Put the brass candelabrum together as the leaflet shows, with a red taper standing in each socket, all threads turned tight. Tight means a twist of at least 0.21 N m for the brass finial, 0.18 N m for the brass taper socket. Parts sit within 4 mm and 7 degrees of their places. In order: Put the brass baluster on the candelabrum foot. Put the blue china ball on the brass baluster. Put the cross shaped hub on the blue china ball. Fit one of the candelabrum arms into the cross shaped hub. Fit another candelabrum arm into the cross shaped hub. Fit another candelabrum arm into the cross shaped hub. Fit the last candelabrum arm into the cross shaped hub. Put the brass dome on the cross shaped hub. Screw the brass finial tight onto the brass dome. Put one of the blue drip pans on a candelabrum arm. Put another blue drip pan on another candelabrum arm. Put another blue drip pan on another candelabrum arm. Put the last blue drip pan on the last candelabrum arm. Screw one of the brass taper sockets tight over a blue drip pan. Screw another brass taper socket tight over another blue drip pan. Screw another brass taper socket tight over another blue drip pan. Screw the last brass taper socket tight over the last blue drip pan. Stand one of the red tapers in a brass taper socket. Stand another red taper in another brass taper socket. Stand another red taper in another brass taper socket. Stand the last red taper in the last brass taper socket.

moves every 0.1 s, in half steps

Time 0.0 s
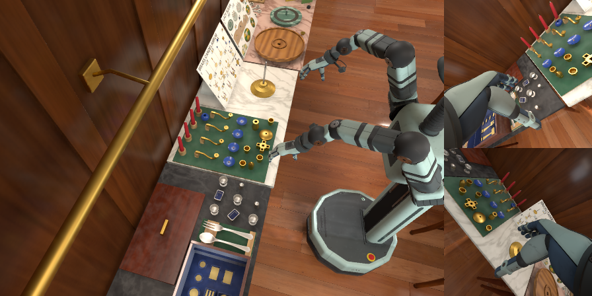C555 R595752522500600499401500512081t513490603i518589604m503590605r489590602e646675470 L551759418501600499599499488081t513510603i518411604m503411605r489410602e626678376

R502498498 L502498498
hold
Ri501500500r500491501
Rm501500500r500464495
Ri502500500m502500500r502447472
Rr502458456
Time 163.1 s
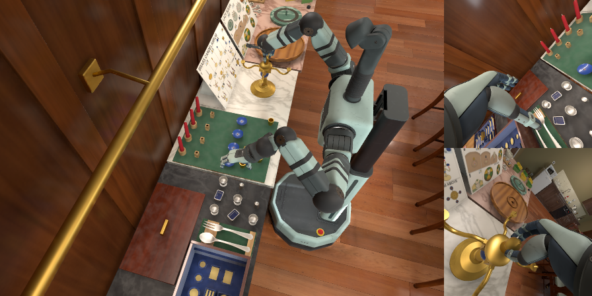C555 R548776586499600500557500582023t513522604i521557605m505556605r492536547e581684529 L505745401501600499597499474081t513510603i518411604m503411605r489410602e573711353

R502500500500608500500
R502500500500606500500
R502500500500606500500
R502500500500608500500i497487496
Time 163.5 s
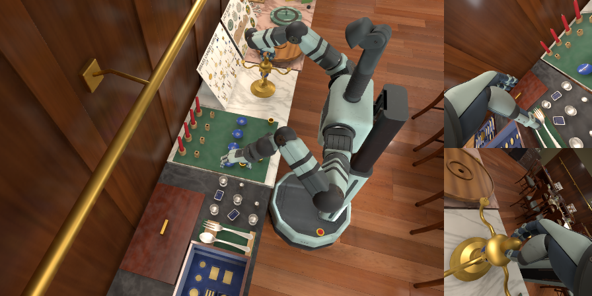C555 R548776586501600502599499514023t513522604i521557605m505556605r492536547e570698535 L505744401501600499597499474081t513510603i518411604m503411605r489410602e573711352

R504500500498608502500
R504502500498606502500e488560552
R502502500498606502500e508538564
R504500500498606500500e531514576
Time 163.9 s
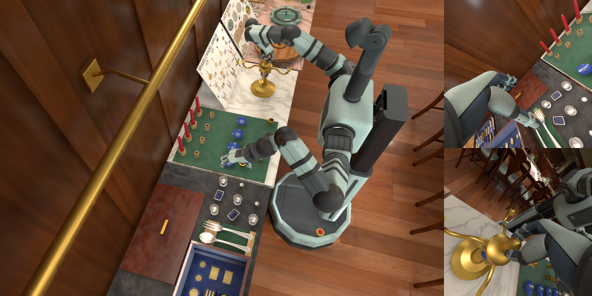C555 R548776586501600502578500438023t514521604i521557605m505556605r492536547e567710547 L505744401501600499597499474081t513510603i518411604m503411605r489410602e573712353

R504500502498606500500e551498584
R504500502500602500500e559496582
R504500500500572500500e546500558
R504500500498538500500
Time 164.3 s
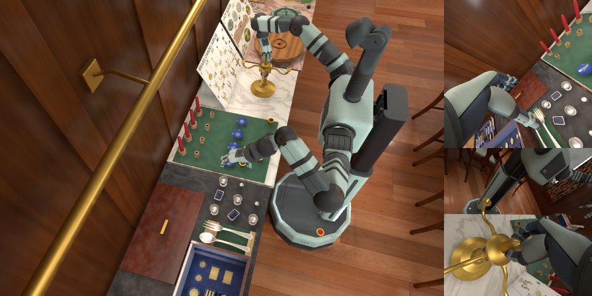C555 R548776586502600501526500403023t513521604i520557605m505556605r492536547e578709562 L505744401501600499597499474081t513510603i518411604m503411605r489410602e573712352

R504500498500522500500e520500522
R504500498500520500500
R504500500500520502500e520504522
R504500500500518502500
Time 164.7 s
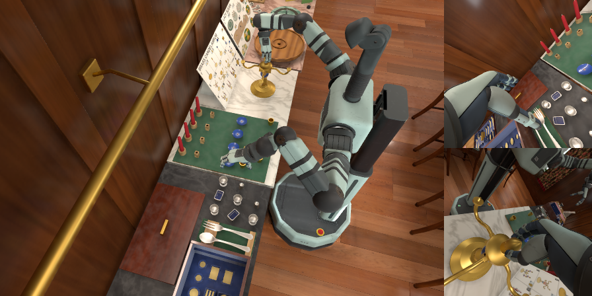C555 R548776586502600501511501401023t513521604i520557605m505556605r492536547e582709567 L505745401501600499597499474081t513510603i518411604m503411605r489410602e573712353

R504500500500512500500e512504514
hold
hold
hold
R504500498500498500500t503518495i498490497m500492497
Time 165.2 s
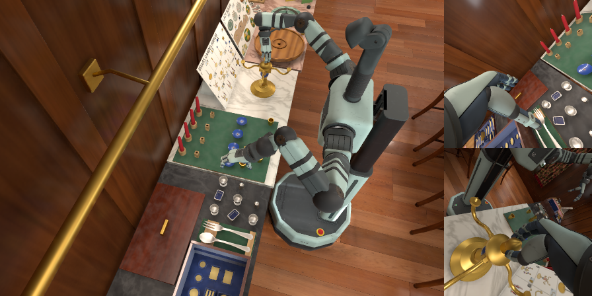C555 R548776586502600501507501400023t513521604i520557605m505556605r492536547e584709569 L505744401501600499597499474081t513510603i518411604m503411605r489410602e573711353

Rt501506499i499497499m500497499
R504500500500498500500t500499500i500501500m500501500
hold
Ri500501500m500501500
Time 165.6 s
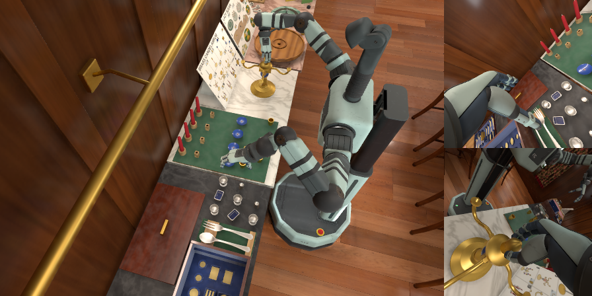C555 R548776586502600501508501400027t512519605i520558605m505558605r492536547e584709569 L505744401501600499597499474081t513510603i518411604m503411605r489410602e573711353

Rt501500500i500501500m500501500
R502500500500494502500t500498500i500503500m500503500
R502500498500482502500t500493500i500506500m500507500r500499503
R502500498500446502500t500493500i500507500m500509500r500498505
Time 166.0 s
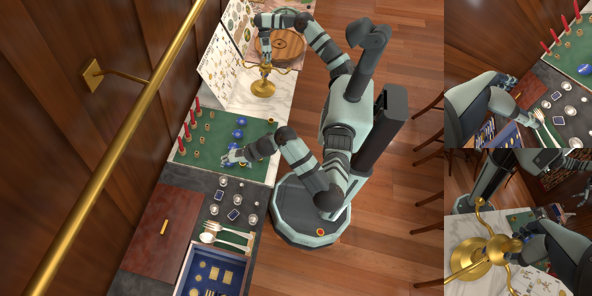C555 R548776586501600501520501402035t512515605i520563605m505563605r492535548e583708568 L505744401501600499597499474081t513510603i518411604m503411605r489410602e573711353

R502498498500408502500i500504500m500505500r500499506
R502496496500392500500t500498500r500499505
R502496496500390500500r500500504
R502498498500390500500
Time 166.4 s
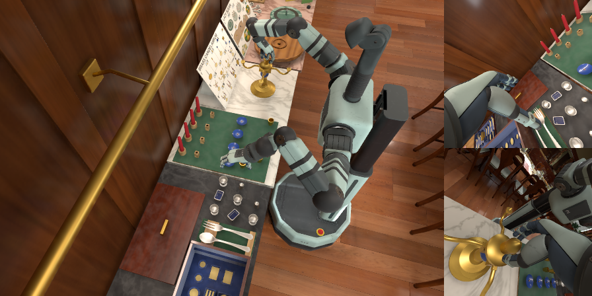C555 R548776586501600500584499446042t512512605i520566605m505567605r492534555e573704552 L504745401501600499597499474081t513510603i518411604m503411605r489410602e573711353

R502498500500390502500
R504498500500392502500
R504498500500392500500
R502498500500390500500
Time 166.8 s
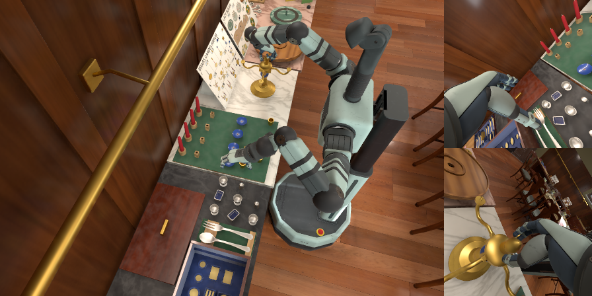C555 R548776586501600500596499526042t512512605i520566605m505567605r492534555e570697533 L505744401501600499597499474081t513510603i518411604m503411605r489410602e573711353

R502498500500390500500
R502500502500390500500
R502500502500392502500e534460452
R502500502500392502500e552448490
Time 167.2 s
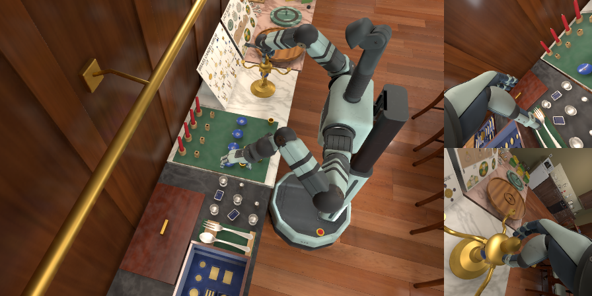C555 R548776585501600499546501589042t512512605i520566605m505567605r492534555e575689517 L505745400501600500597499474081t513510603i518411604m503411605r489410602e573711353

R502500504502390502500
R502500504502388500500
R502498502500390500500
R502498500500392500500
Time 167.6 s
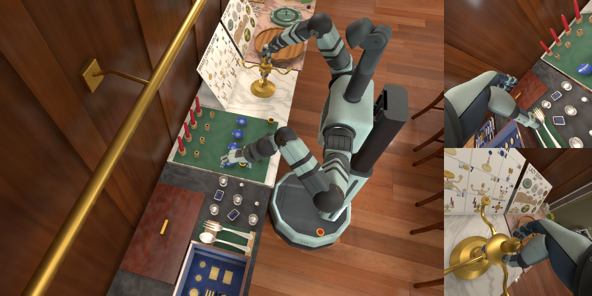C555 R548776585501600499465501594042t512512605i520566605m505567605r492534555e586679520 L505744401501600500597499474081t513510603i518411604m503411605r489410602e573711353

R502500502500394502500
R502500504500396502500
R502500504500396500500
R502500504500392500500
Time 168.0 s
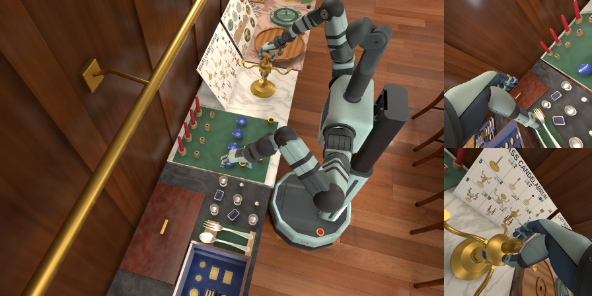C555 R548775586501600500409501541042t512512605i520566605m505567605r492534555e601675540 L505744401501600499597499474081t513510603i518411604m503411605r489410602e573711353

R502498502500390500500
R502500502500388500500
R502500500500388500500
R502500500500390500500
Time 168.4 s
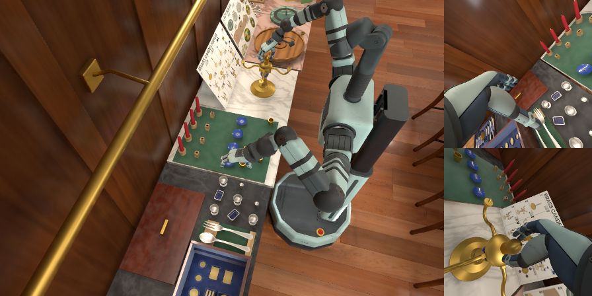C555 R548775586500600500409500459042t512512605i520566605m505567605r492534555e606683559 L505744401501600499597499474081t513510603i518411604m503411605r489410602e573711353

R502500500500390500500
R502500500500390500500
R504500500498390500500
R504500500498390498500
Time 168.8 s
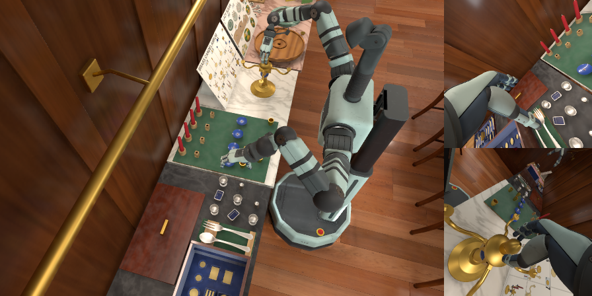C555 R548775585500600500471500404042t512512605i520566605m505567605r492534555e601698572 L505744401501600499597499474081t513510603i518411604m503411605r489410602e573711353

R504500500500392498500
R504498502502392500500e466570522
R504498500502392500500
R504498496500392500500e444514472
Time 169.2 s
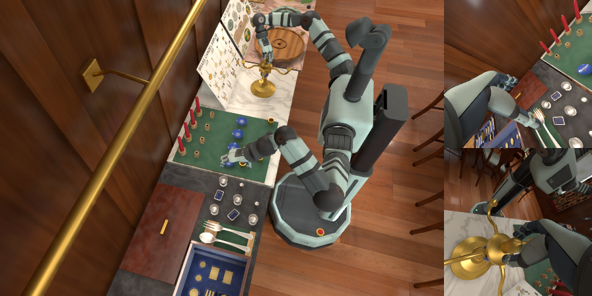C555 R548776586499600500551501414042t512512605i520566605m505567605r492534555e594713577 L505744401501600499597499474081t513510603i518411604m503411605r489410602e573711353

R502498496500390500500e436486448
R502496496502390498500e429474431
R502498496502392498500e427474417
R502498498500414500500e439482424
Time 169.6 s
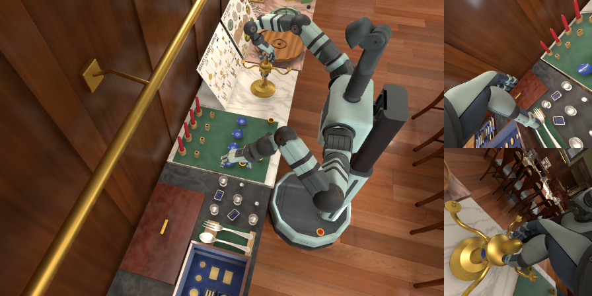C555 R548776586500600500597500477042t512512605i520566605m505567605r492534555e579708563 L505744401501600499597499474081t513510603i518411604m503411605r489410602e573711353

R504498500498444500500e458494444
R506500500500462500500e464500448
R504500500500470500500e462502438
R502498500500482500500
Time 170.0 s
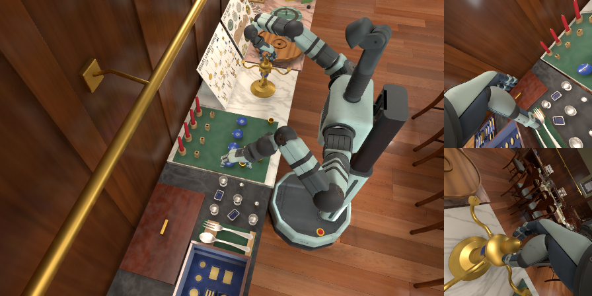C555 R548776585500600499600500506042t512512605i520566605m505567605r492534555e570707550 L505744401501600499597499474081t513510603i518411604m503411605r489410602e573712353

hold
hold
hold
hold
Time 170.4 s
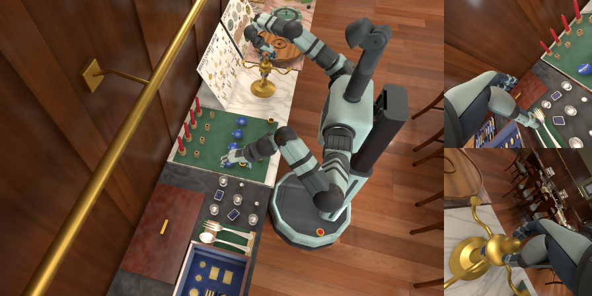C555 R548775586500600499600500506042t512512605i520566605m505567605r492534555e569707548 L505744401501600499597499474081t513510603i518411604m503411605r489410602e573712353

R504500500500502500500t500501500i500499500
R506500502t500505500i500496500m501496500e500496496
R506500502500502500500i500495500m501495500
Rt500505500i500495500m500495500
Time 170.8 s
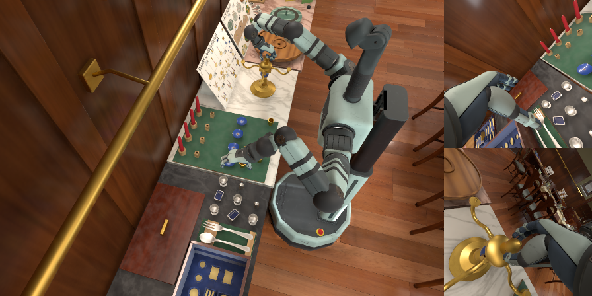C555 R548776586500600500600500505034t512516605i520561605m506563605r492534555e569706547 L505744401501600499597499474081t513510603i518411604m503411605r489410602e573712353

Rt500505500i500495500m500495500
Rt500505500i500495500m500495500
Rt500505500i500495500m500495500
R504500500500504500500t500499500i499495500m500495500
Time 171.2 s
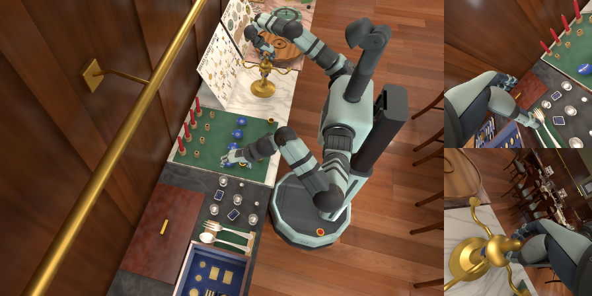C555 R548776586501600500600500504026t512519605i521557606m505558606r492534555e569706547 L505744401501600499597499474081t513510603i518411604m503411605r489410602e573712353

R504500500502526500500t501505499i499498499m500498499
R502500500500552502500t501514496i499495498m500495497r500500499
R502500500500578502500t502523493i499491497m499491496r500500497
R504500500500598500500t503523492i498489497m499489496
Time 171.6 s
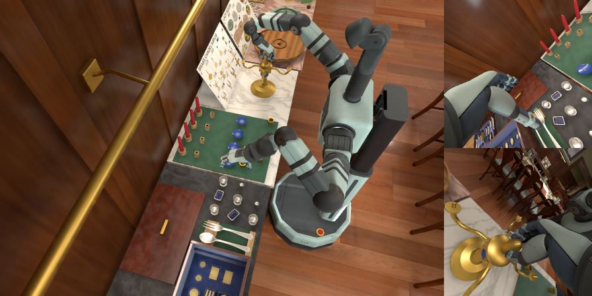C555 R548776586500600501592500460023t512521604i520556605m505557605r492534553e578704558 L505744401501600499597499474081t513510603i518411604m503411605r489410602e573712353

R504498500500606500500t503522493
R504498498500608500500i498489497r500500498
R502498498500608502500r500500498
R502498500500608502500r500500498
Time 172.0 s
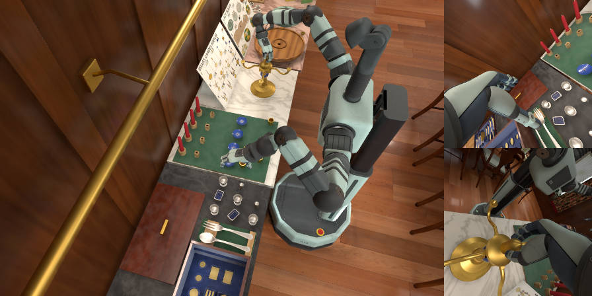C555 R548775586500600501533500406023t512521604i520556605m505557605r492534551e593703571 L505744401501600499597499474081t513510603i518411604m503411605r489410602e573712353

R502498500500606500500
R502498500500606500500r500500498
R502498500500608500500
R502498500500608500500
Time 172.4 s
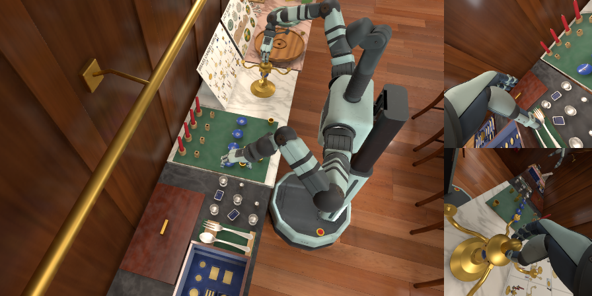C555 R548775586501600500453500412023t512521604i520556605m505557605r492534549e611698576 L505744401501600499597499474081t513510603i518411604m503411605r489410602e573711353

R502498500502606500500r500501499e588476499
R502498500502606500500
R502500500502606500500e544458470
R502500502502608500500r500501499e498434440
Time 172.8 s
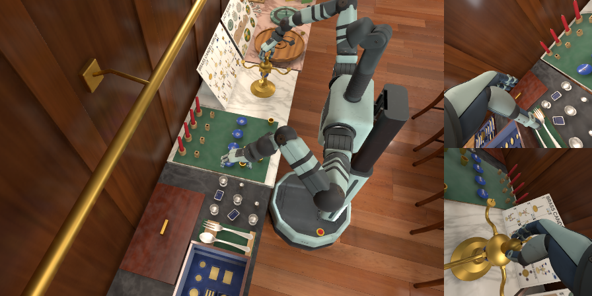C555 R548775586501600500404501473023t512522604i520556605m505557605r492535548e627691573 L505744401501600499597499474081t513510603i518411604m503411605r489410602e573711353

R502498502502608500500e461426420
R502498502500608500500e427430399
R502500502500608500500e407442391
R502500500502608500500
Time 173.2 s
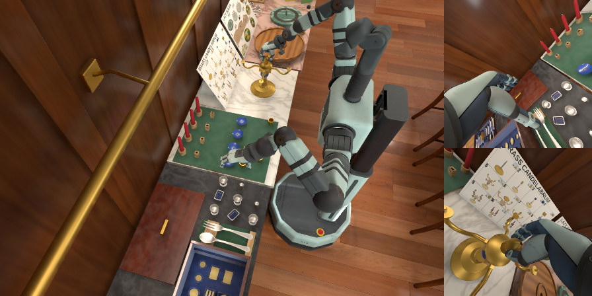C555 R548775586500600499415501552023t513522604i520556605m505557605r492536547e615676553 L504745401501600499597499474081t513510603i518411604m503411605r489410602e573711353

R504500502502606500500
R504500502500606500500
R504498502500608500500
R504498502500610500500
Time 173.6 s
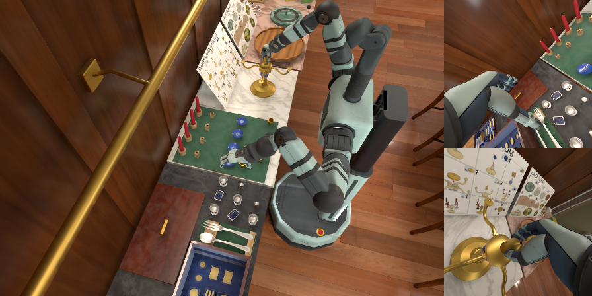C555 R548776586500600500478500598023t513522604i520556605m505557605r492536547e596675535 L504745401501600499597499474081t513510603i518411604m503411605r489410602e573711353

R504498502502610500500
R504498502502608500500
R506498502500608500500
R506498502500608500500
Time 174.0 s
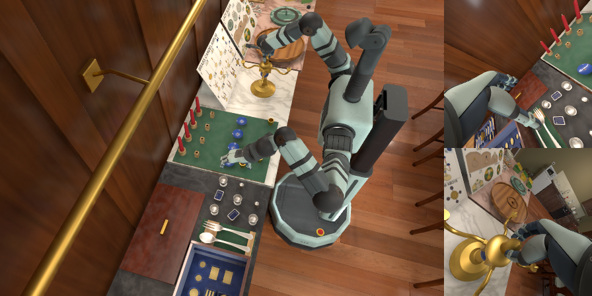C555 R548776586500600501557499582023t513521604i520556605m505557605r492536547e581684530 L504745401501600499597499474081t513510603i518411604m503411605r489410602e573711353

R506498500500608500500t500522493i498488496
R506498500500608500500
R506500500498608500500
R506500498498608502500
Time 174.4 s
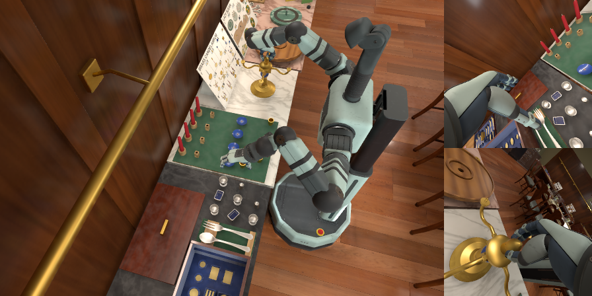C555 R548776587501600501599499514023t511521604i520556605m505557605r492536547e569699536 L504744401501600499597499474081t513510603i518411604m503411605r489410602e573712352

R504498498500606502500
R504500498498606500500e484562546
R502500498498606500500e510534562
R502500498498606500500e535508576
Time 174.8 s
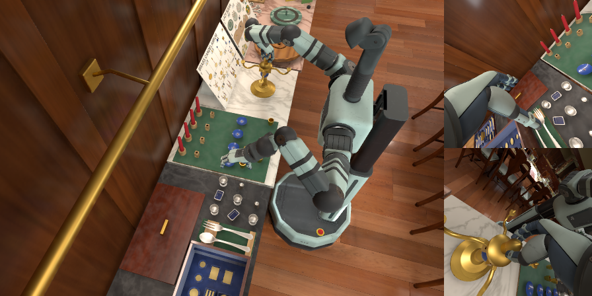C555 R548776587501600501578500438023t511521604i520556605m505557605r492536547e567710547 L505744401501600499597499474081t513510603i518411604m503411605r489410602e573712353

R504498498498608502500e553494584
R502498500500604502500e563494584
R502498500500590500500e563498574
R502498498498568500500e556506562
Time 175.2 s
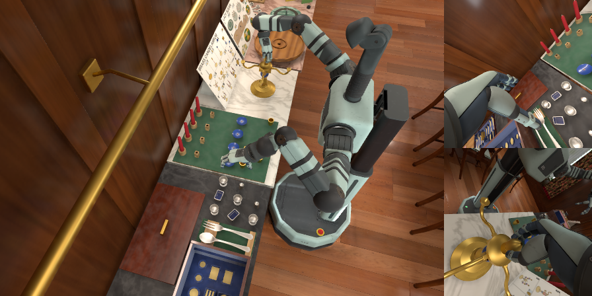C555 R549776586501600501518501402023t511522604i520556605m505557605r492536547e580709564 L505744401501600499597499474081t513510603i518411604m503411605r489410602e573711352

R500498498498538500500
R500498500500512500500t504521493
hold
R502498498
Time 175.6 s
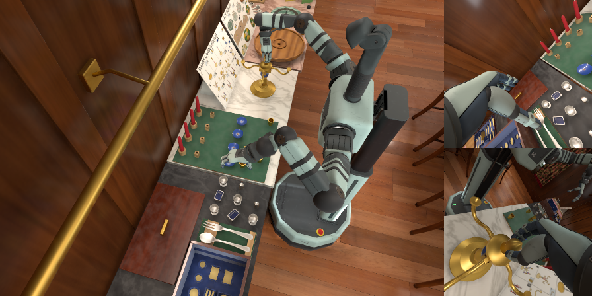C555 R548776586501600500506500400023t512522604i520556605m505557605r492536547e584710569 L505744401501600499597499474081t513510603i518411604m503411605r489410602e573711353

hold
hold
Rt501516496i498491498m500491497e504496500
R502498500500496500500t500506499i499497499m500497499
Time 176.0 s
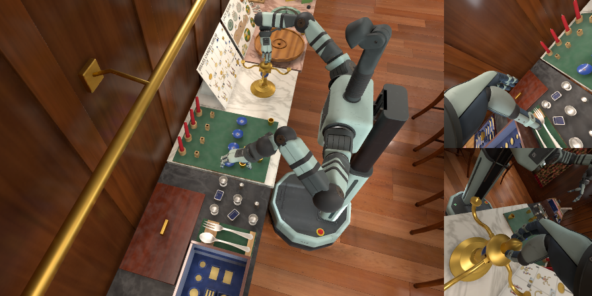C555 R548776586501600500507500400023t512521604i520557605m505557605r492536547e585709569 L505744401501600499597499474081t513510603i518411604m503411605r489410602e573711353

Rt500499500i501500500m500501500
Ri500501500
Rt500499500m500501500
Ri500501500
R502500498502494500500t500497500i500502500m500503500
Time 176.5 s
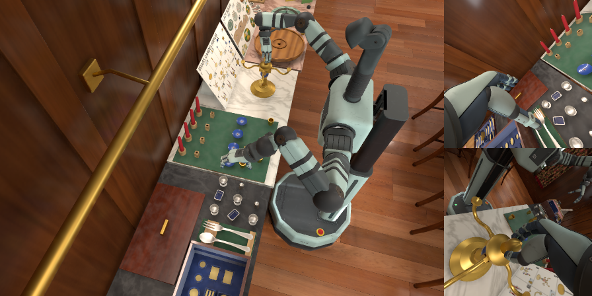C555 R548776587501600500509500400027t512519605i520559605m505559606r492536547e585709569 L505744401501600499597499474081t513510603i518411604m503411605r489410602e573711353

R502500498502482500500t500494500i500507500m500507500r500499502
R502500498500446500500t500493500i499508500m500508500r500499504
R502498498500410500500i499505500m500504500r500499504
R502498496500394500500t500498500r500499505
